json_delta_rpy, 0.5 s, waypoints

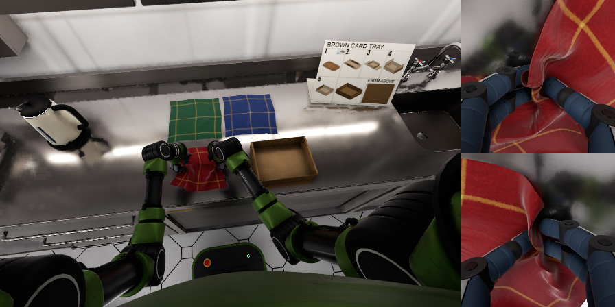R 517 -18 17, 0 0 -100, -83 -56 0, 4, tips 0 -11 146, 12 10 146, -12 11 146. L 533 144 17, 0 0 -100, 72 -69 0, 7, tips 0 13 146, 12 -11 146, -12 -11 146. Base. Camera 97 -9 873, 48 -7 -88, -15 -99 0

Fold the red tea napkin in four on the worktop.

{"right": {"position": {"x": -0.6, "y": 1.0, "z": -3.6}, "rotation": {"roll": 0.3, "pitch": 0.5, "yaw": 0.0}, "grip": 0.00, "thumb": {"thumb_x": 0.0, "thumb_y": 3.9, "thumb_z": 0.4}, "index": {"index_x": 0.0, "index_y": -6.9, "index_z": 0.2}, "middle": {"middle_x": 0.0, "middle_y": -7.0, "middle_z": 0.1}}, "left": {"position": {"x": -1.4, "y": -1.2, "z": -2.8}, "rotation": {"roll": 0.0, "pitch": 0.2, "yaw": -0.3}, "grip": 0.00, "thumb": {"thumb_x": 0.0, "thumb_y": -10.2, "thumb_z": -0.3}, "index": {"index_x": 0.0, "index_y": 8.9, "index_z": 0.6}, "middle": {"middle_x": 0.0, "middle_y": 9.4, "middle_z": 0.4}}, "base": {"forward": -0.1, "left": -0.1, "turn_left": 0.0}}
